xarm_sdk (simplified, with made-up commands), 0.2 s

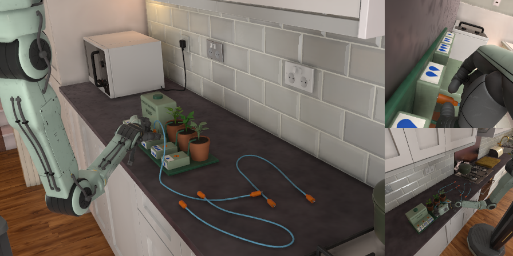R 672 308 62, 93 -1 -37, 6 99 12, 10, tips 22 36 128, 24 76 130, 8 53 81, -14 50 72. Base. Camera -292 -924 711, 64 67 -38, 71 -70 -6
arm.set_servo_cartesian([672.1, 307.6, 61.7, 162.7, 66.9, 160.7])
arm.set_gripper_position(71)
arm.move_thumb(22.0, 36.0, 128.3)
arm.move_index(23.8, 75.9, 130.5)
arm.move_middle(8.1, 53.5, 81.2)
arm.move_ring(-13.6, 50.1, 72.1)
base.move(0.0, 0.0, 0.0)

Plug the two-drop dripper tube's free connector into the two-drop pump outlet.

arm.set_servo_cartesian([643.5, 305.8, 75.2, 161.5, 65.5, 159.4])
arm.set_gripper_position(70)
arm.move_thumb(22.1, 36.0, 128.3)
arm.move_index(23.8, 76.2, 130.4)
arm.move_middle(8.1, 53.1, 87.6)
arm.move_ring(-13.6, 49.0, 78.5)
base.move(-0.2, 0.0, 0.0)
